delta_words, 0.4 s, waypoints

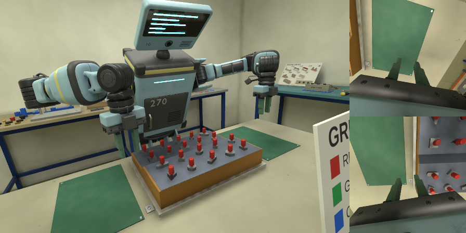R -148 231 454, 1 100 0, 78 -1 63, 34. L 400 240 785, 0 100 1, 88 -1 48, 34. Base. Camera 378, -2 29 96, 100 7 0

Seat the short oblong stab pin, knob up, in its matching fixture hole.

R left 98 near 29 cw 6 L right 0 B500500500
